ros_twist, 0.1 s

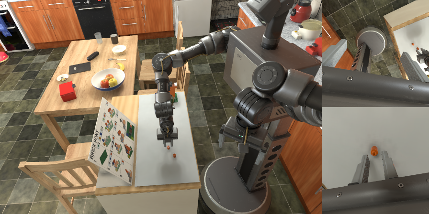R 495 -53 53, 0 0 -100, -97 26 0, 26. L 351 340 462, 0 0 -100, 64 -77 0, 110. Base. Camera 656 679 1078, -14 -71 -69, -96 27 -8

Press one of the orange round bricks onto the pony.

right_twist: {linear: {x: 0.004, y: -0.001, z: -0.002}, angular: {x: 0.00, y: 0.00, z: 0.00}}
right_gripper: {position: 0.026}
left_twist: {linear: {x: 0.000, y: 0.000, z: 0.000}, angular: {x: 0.00, y: 0.00, z: 0.00}}
left_gripper: {position: 0.110}
cmd_vel: {linear: {x: 0.000, y: 0.000}, angular: {z: 0.00}}
